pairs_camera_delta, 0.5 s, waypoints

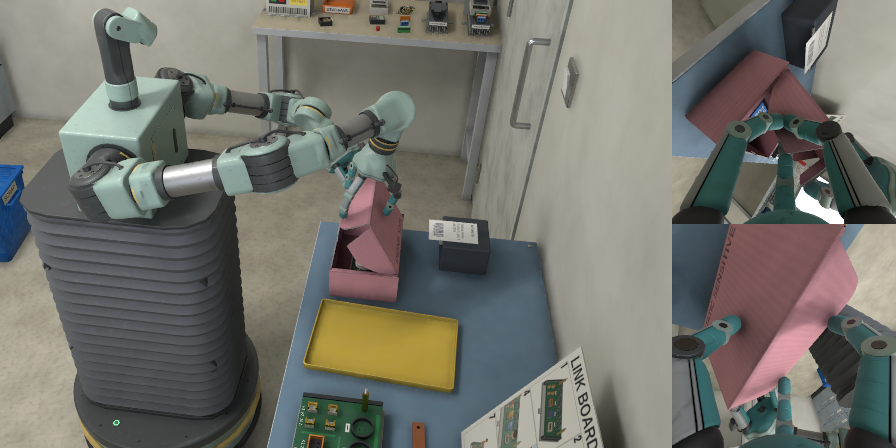R 54 -49 1467, -27 74 62, -96 -28 -7, 107, tips 0 -61 147, 53 31 146, -53 31 147. L 75 -75 1593, 56 81 -18, 78 -59 -20, 4, tips 0 6 146, 6 -4 145, -15 -6 148. Base. Camera 1055, 3 -78 -62

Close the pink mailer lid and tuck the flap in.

R: position x=+1 y=+1 z=+1 rotation rx=+0.0 ry=+0.0 rz=-0.1 grip=-2 thumb thumb_x=+0 thumb_y=+0 thumb_z=+0 index index_x=-1 index_y=-2 index_z=+1 middle middle_x=+0 middle_y=-2 middle_z=+0 | L: position x=-3 y=+2 z=+4 rotation rx=+0.3 ry=+0.1 rz=+0.3 grip=+35 thumb thumb_x=+0 thumb_y=+21 thumb_z=+1 index index_x=+17 index_y=-9 index_z=+1 middle middle_x=-10 middle_y=-8 middle_z=-1 | base forward=+0 left=+0 turn_left=+0.0
